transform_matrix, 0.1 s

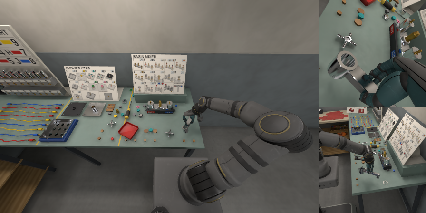R 411 -45 892, -19 -23 -95, 52 80 -30, 22, tips 13 22 104, 20 57 105, 5 57 104. Base. Head 0 50. Camera 17 158 1526, 64 0 -77, 0 -100 0
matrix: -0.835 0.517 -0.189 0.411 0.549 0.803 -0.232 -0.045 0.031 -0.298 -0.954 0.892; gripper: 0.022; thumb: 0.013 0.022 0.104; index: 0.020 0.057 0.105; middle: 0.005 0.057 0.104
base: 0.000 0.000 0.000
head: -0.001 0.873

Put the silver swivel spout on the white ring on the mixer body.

matrix: -0.703 0.681 -0.204 0.420 0.711 0.683 -0.169 -0.028 0.024 -0.264 -0.964 0.903; gripper: 0.007; thumb: 0.015 0.050 0.093; index: 0.018 0.042 0.101; middle: 0.004 0.044 0.099
